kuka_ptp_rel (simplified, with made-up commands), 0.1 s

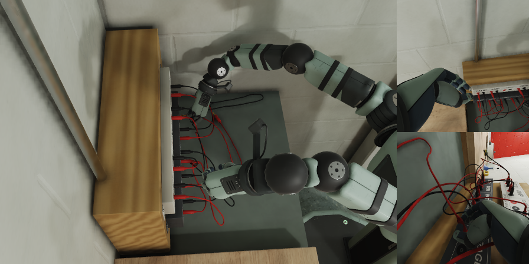R joints 107 36 -8 50 -57 -30 -92, 630 -384 139, 56 -6 -82, 10 99 0, 2, tips 14 28 90, 15 48 92, 5 38 52, -8 36 47. L joints 154 -1 34 49 31 -63 29, 585 26 587, 4 -61 -79, -92 -33 20, 9, tips 13 -29 105, 18 -50 105, 3 -50 105, -10 -51 102. Torso joints 751. Base. Camera 639 380 1363, -2 -50 -87, -100 6 -1

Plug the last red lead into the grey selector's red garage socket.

R: PTP_REL {A1 -0.14, A2 -0.11, A3 0.05, A4 0.01, A5 0.08, A6 0.16, A7 -0.03}
R: GRIP(0.0)
L: GRIP(8.9)
